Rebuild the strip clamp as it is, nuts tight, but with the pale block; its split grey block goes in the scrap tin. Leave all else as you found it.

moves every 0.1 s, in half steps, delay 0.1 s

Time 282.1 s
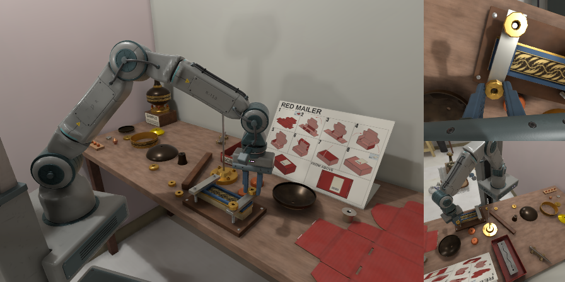C524 R528616417500600500409500541026e449522431

R500500500500550500500
hold
hold
hold
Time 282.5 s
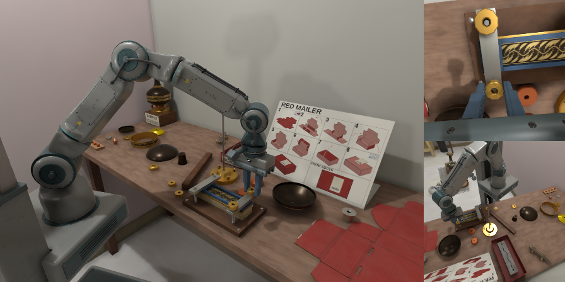C524 R528616417500600500426500568026e449522433

R498500499499536502500
R498500499499562502500
R498500499499552502500
R500500500500526500500
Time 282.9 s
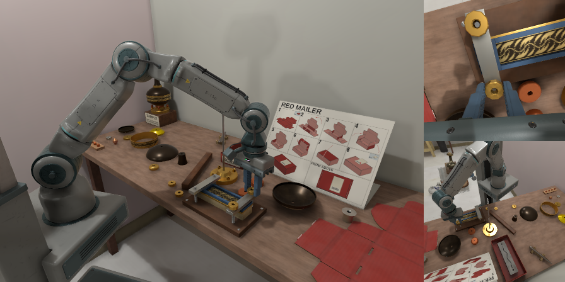C524 R528616417500600500440500580026e449522435

hold
hold
R498500499500538500500
R498500499500564500500
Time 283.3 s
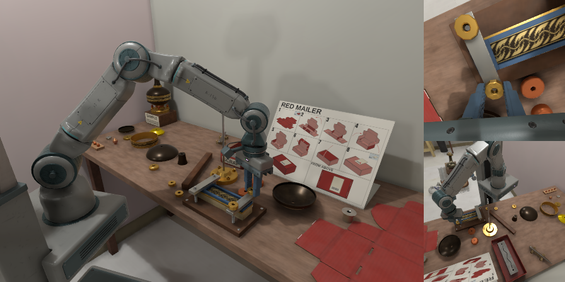C524 R528616417500600500447500585026e449523436

R498500499500556500500
hold
hold
hold
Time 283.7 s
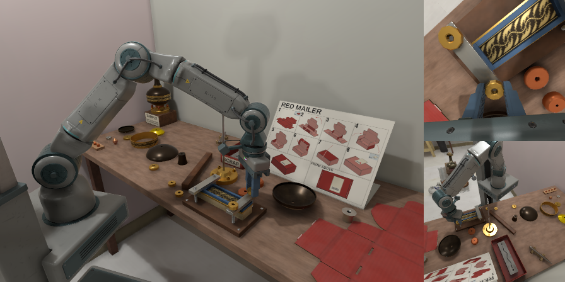C524 R528616417501600500471500596027e449523438

R500500500499510502513
hold
hold
hold
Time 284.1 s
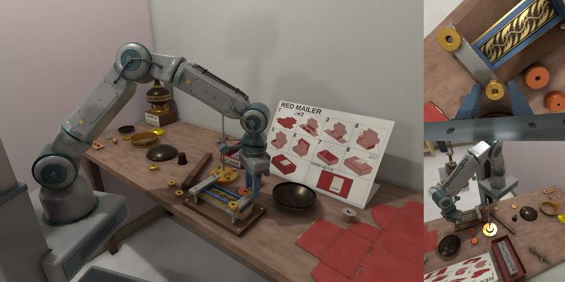C524 R528616416500600500474500596040e450524438

R499488502500500500500
R498466501500496500500
R476454510500480500500
R441460525500454500500e436446492
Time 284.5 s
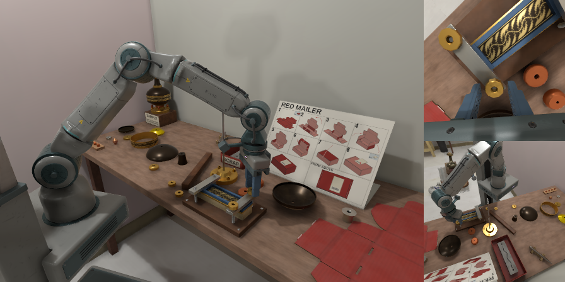C524 R528613417500600500474500597040e449523438

R408476538500434500500
R392488542500426500500
R390496544500426500500
R389500546502426501500
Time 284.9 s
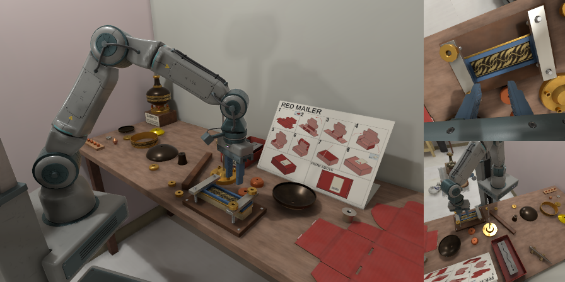C524 R512607423500600500439500580040e434511437

R388498543502426501500
R388500543499426502500
R390508544499426502500
R394522543499426502500
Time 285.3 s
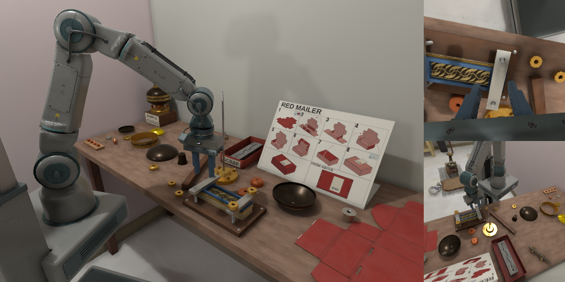C524 R492607430501600500411501545040e415502433

R411542535501430502500
R439564526501434502500
R467572514501452502500
R486558504500476500500
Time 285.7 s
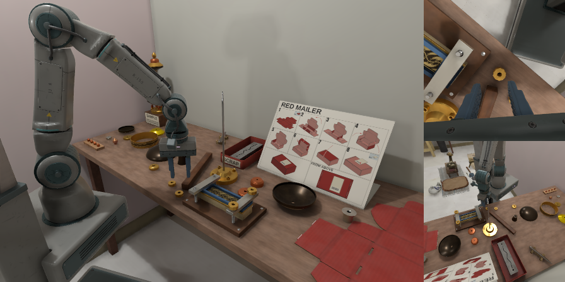C524 R472613438500600500400500496040e405499430

R496534501
R500514500
hold
hold
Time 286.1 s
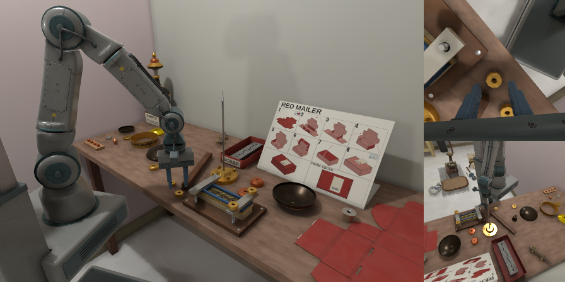C524 R470624439500600500402500479040e410500433

hold
R501512498
R501524498500502500500
R501534498
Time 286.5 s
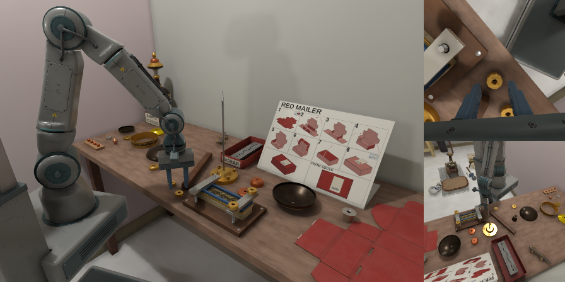C524 R470625438500600500402500480040e411501433

R500534500
R500528500
R500518500
R500508500
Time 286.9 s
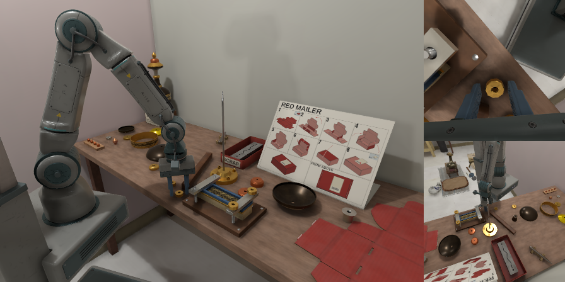C524 R470631438500600500402500480040e416503435

R500504500
hold
hold
R500500500500502500460
hold
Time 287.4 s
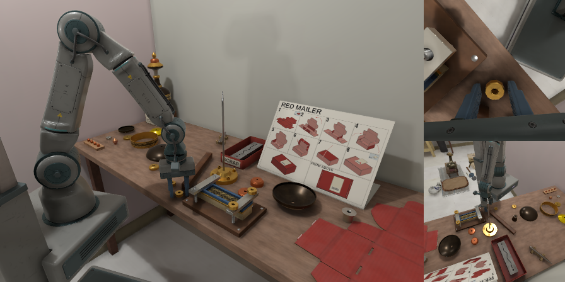C524 R470632438500600500402500480040e417503435

hold
hold
hold
hold
R500476500
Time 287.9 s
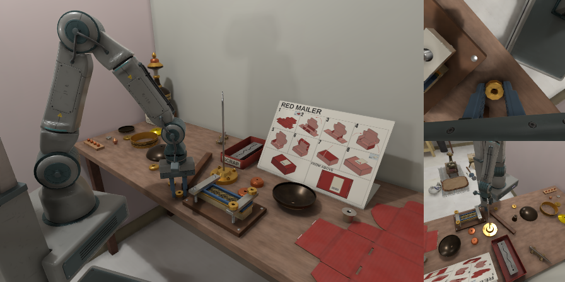C524 R470632438500600500402500481026e417503435

R500454500
R500438500
R500440500500492500500
R500450500499458502500
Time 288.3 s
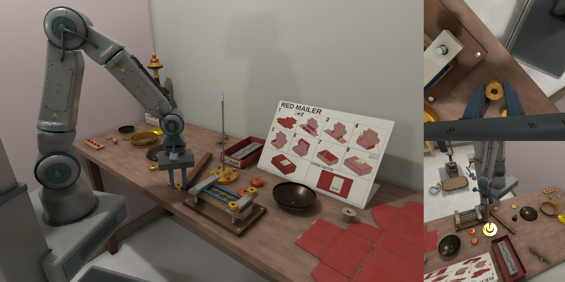C524 R470623438500600500402500481026e411501433

R501462498501420502500
R502472499502394501500
R503474497502386501500
R505474495500382500500
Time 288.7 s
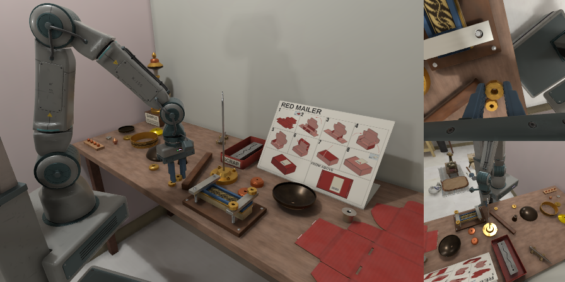C524 R470616438500600500427500431026e405499430

R508474494500382500500
R509476492500382500500
R509478490502382501500
R513480489502382501500
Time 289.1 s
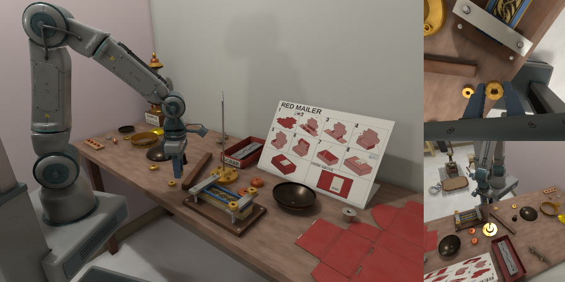C524 R471611437500600500500500400026e403498428

R514482487500382500500
R515484485500382500500
R516484486500382500500
R517488484500382500500
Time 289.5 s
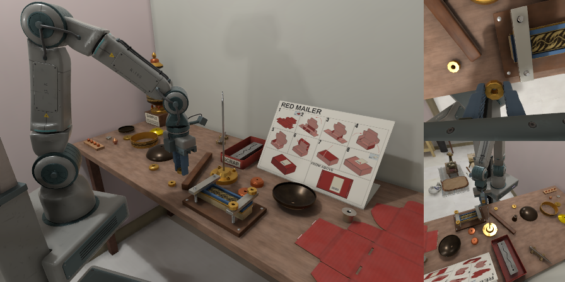C524 R474607435500600500566500425026e402498427

R518490482500380500500
R518492480500380500500
R519494483502382501500
R519496483502382501500
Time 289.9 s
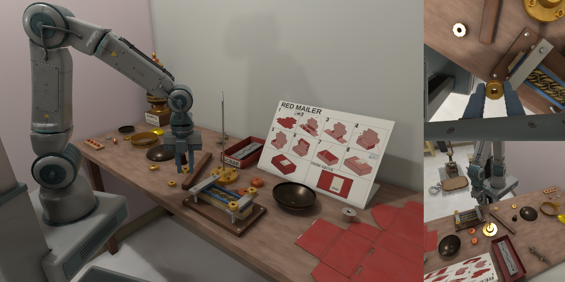C524 R478605431500600500600500508026e404498426

R519496483500382500500e516502488
R520496481500382500500
R518498480500386500500
R514500487502412501500
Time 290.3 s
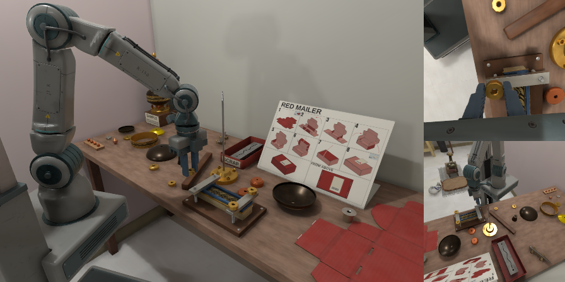C524 R482604427500600500563500578026e407499424

R509498492500440500500
R506498493500456500500
R506500493500460500500
R508500494502462501500e506502487
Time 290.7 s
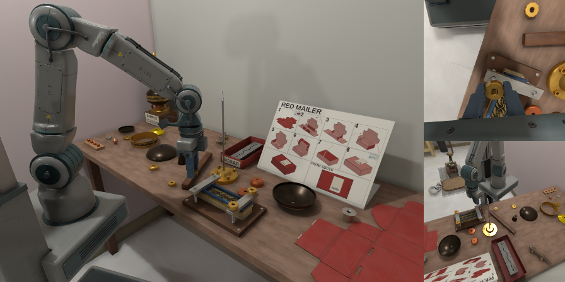C524 R484604425500600500524500597026e409499423

R505500495500472500500e504502485
hold
hold
hold
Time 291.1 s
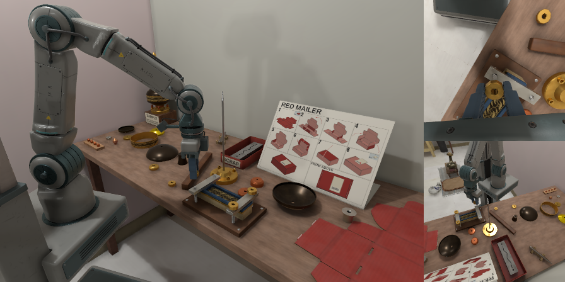C524 R485604424500600499508501600026e410500421

hold
R500516500
R500534500
R498544499
R498542499
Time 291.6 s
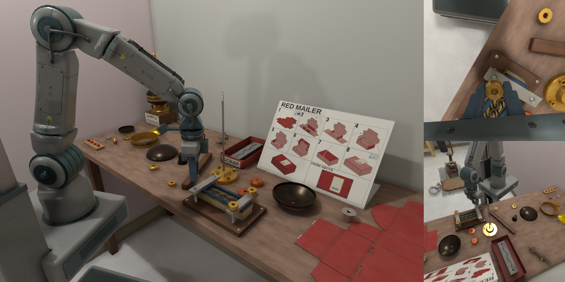C524 R485606424500600500509500600026e412500421

R499532502
R500522500
R500510500
R499504502502498499500
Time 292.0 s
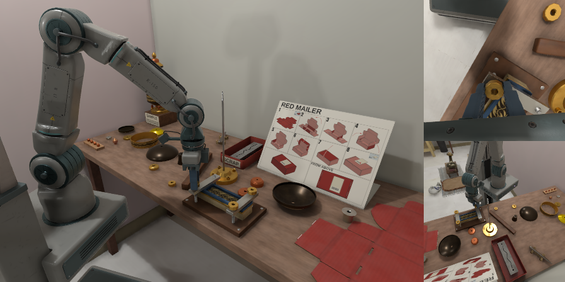C524 R485614424500600499509501600026e416502421

R499502502
hold
hold
R499502502500544500500
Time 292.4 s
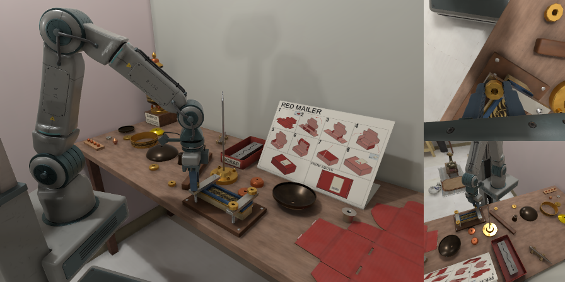C524 R485615424500600500508500600026e416502421

R499502502500590500500
R499502502500616500500
R499502502500616500500
R500502500498616499500
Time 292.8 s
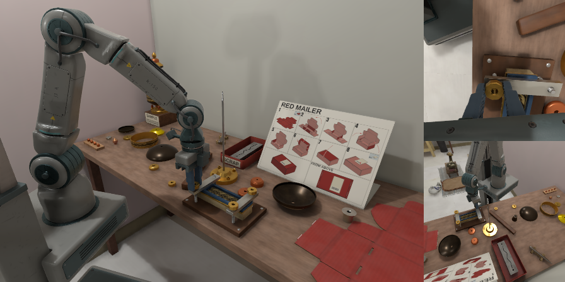C524 R485615424500600500562500578026e416502422

R500502500498618499500
R500502500498618499500
R500502500498618499500
R500502500498618499500
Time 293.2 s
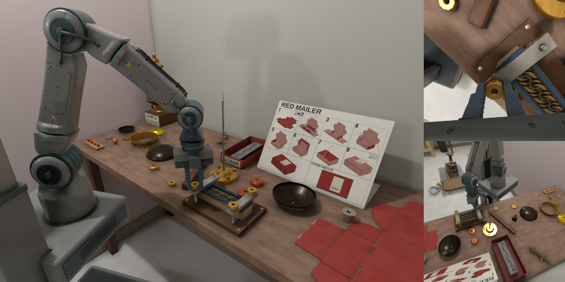C524 R485615424500600501599500510026e416502425

R500502500498618501500
R500502500498618501500
R500502500498618501500
R500502500498616501500
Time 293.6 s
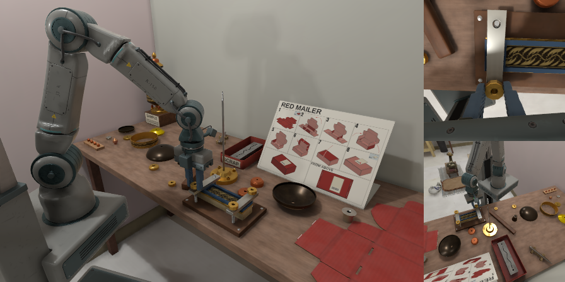C524 R485615424501600501576500435026e416502427

R500502500498616501500
R500502500498616501500
R500502500498618501500
R498502499498618501500
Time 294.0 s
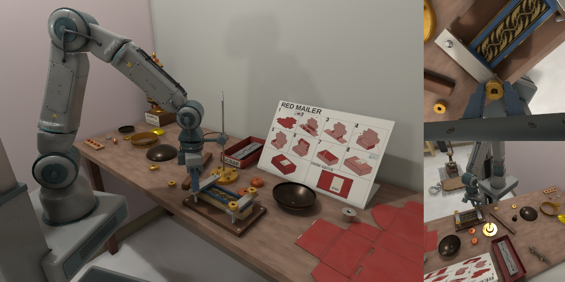C524 R485615424501600501516501401026e416502430

R498502499498618501500
R500500500499616504500e505502512
R500500500499616504500
R500500500499616502500
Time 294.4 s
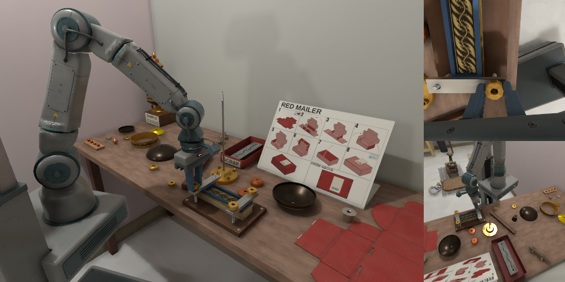C524 R485615424501600501440501420026e416502433

R500500500498618501500
R500500500499618502500
R500500500499616502500
R500500500499616502500
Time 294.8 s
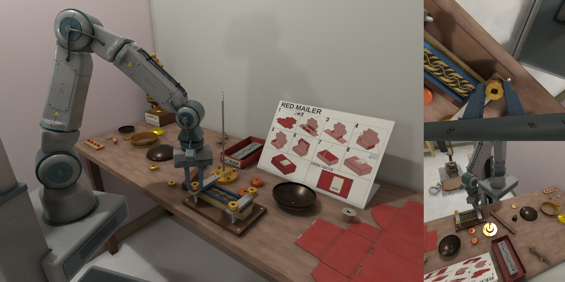C524 R485615424501600500400501499026e416502436

R500500500499616502500
R500500500499616502500
R500500500499616502500
R500500500499616502500
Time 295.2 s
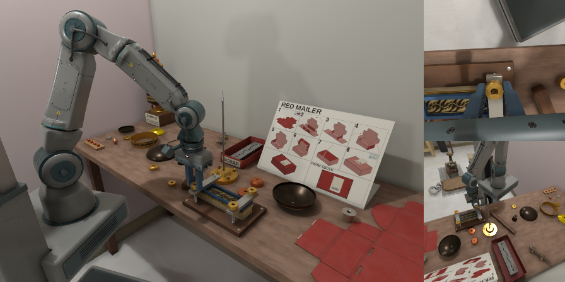C524 R485615424501600500423501564026e416503441

R500500500499614502500e506510529
R500500500499610502500
R500500500499600502500e509518548
R500500500499568502500e510520553
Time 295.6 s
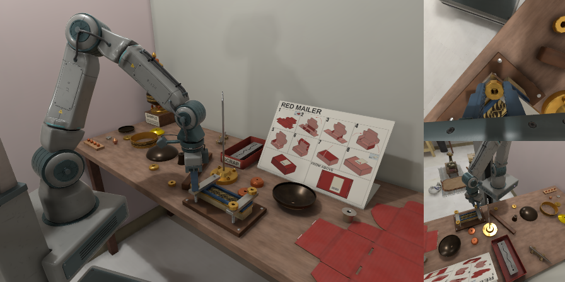C524 R485615424501600500500500600026e417505447

R500500500499536502511
Re505508520
hold
hold
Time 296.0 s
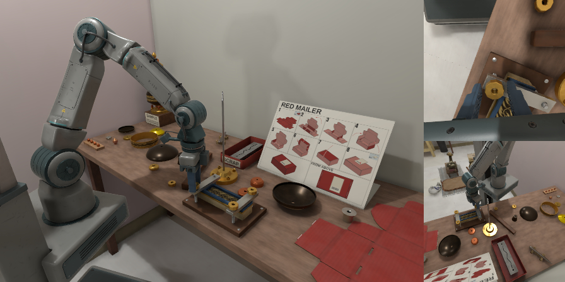C524 R485615424500600500524500597037e418508454

R498500499500494500500
R498500499500458500500e499502502
R500500500502418501500
R500500500502394501500
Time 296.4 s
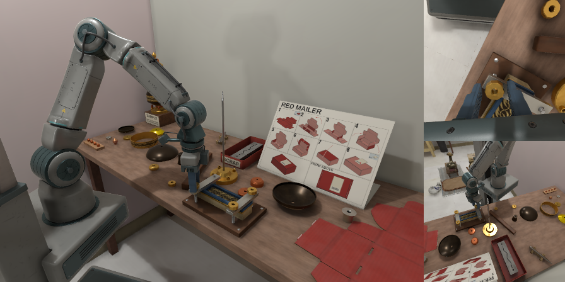C524 R485615424500600500514500599037e418508455

R501500498502388501500e492480446
R498500499500388500500
R500500500500388500500
R500500500502390501500
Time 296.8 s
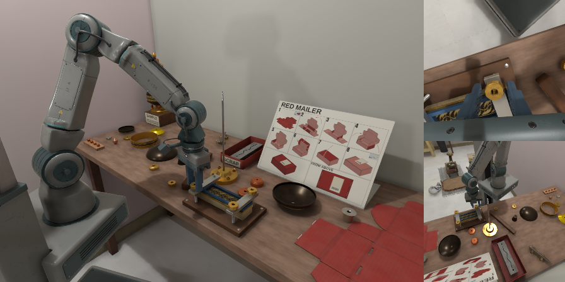C524 R485615424500600500442500582037e417505446

R500500500502390501500
R500498500502390501500
R499500502500388500500
R500500500500388500500
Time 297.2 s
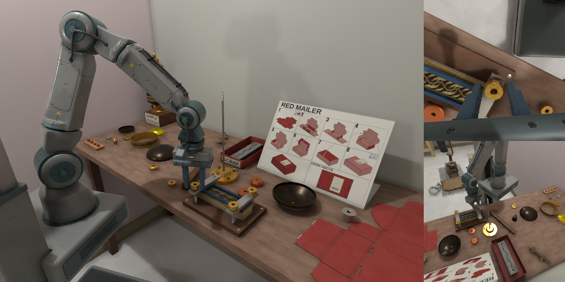C524 R485615424500600500402500518037e416504440

R500500500502388501500
R500500500502390501500
R500500500502390501500
R499500502502390501500
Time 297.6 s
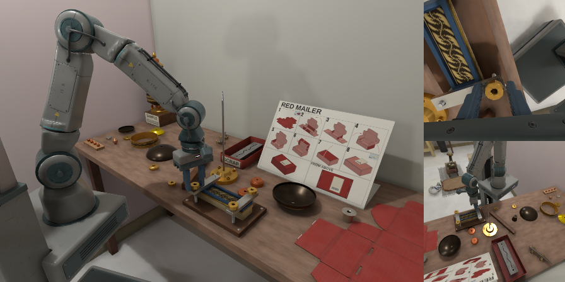C524 R485615424500600500423500437037e416503436

R500498500502388501500
R500500500500388500500
R500500500500388500500
R500500500502390501500
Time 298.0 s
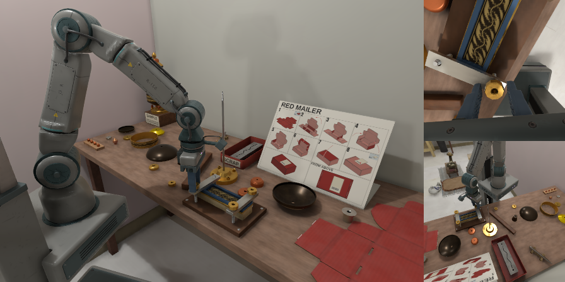C524 R485615424500600500489500401037e416502432

R500500500502390501500
R500500500500388500500
R499500502500388500500
R500500500502390501500
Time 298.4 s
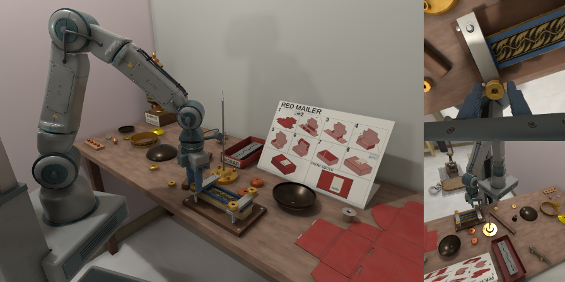C524 R485615424500600500562500421037e416502430

R501500498502390501500
R500500500500388500500
R500500500500396500500
R500500500500432500500
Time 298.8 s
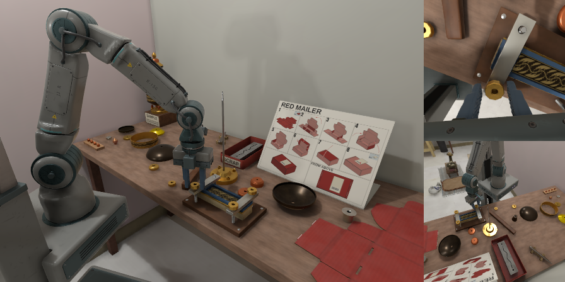C524 R485615425500600500599500487037e416502427

R500500500502472501500
hold
R500500500500500500500
hold
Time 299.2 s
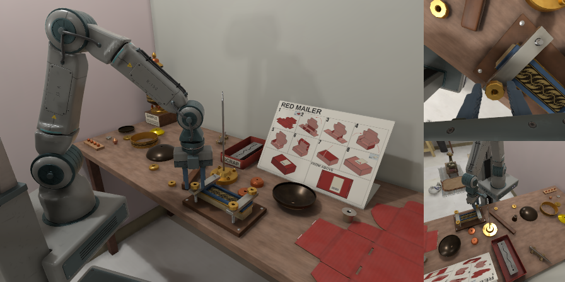C524 R485615425500600500600500507037e416502426

hold
R500500500500500500463
hold
hold
